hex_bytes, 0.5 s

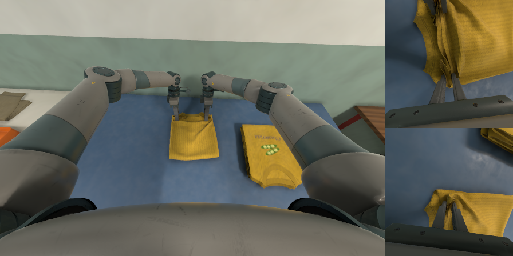R 92 681 540, 1 97 -24, 1 -24 -97, 18. L -103 679 539, 1 97 -24, 1 -24 -97, 18. Base. Head 0 56. Camera 713, 0 83 55, 100 0 0

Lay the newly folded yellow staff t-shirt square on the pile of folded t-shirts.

8027B77C8800800800D698017B37D67F87E57FADB1800800800800800
